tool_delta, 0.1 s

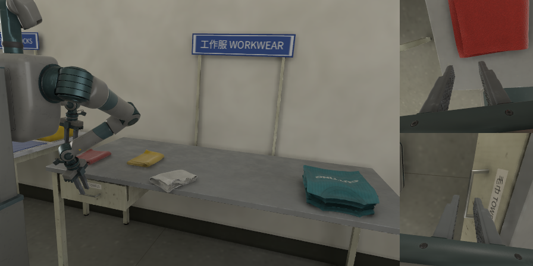R -588 642 1359, 12 92 38, 26 -40 88, 27. L -753 469 1576, -12 99 3, 95 12 -28, 45. Base. Camera 1375, 1 22 98, 100 -5 0

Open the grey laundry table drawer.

R501501508500500500500 L500500500 B500500500
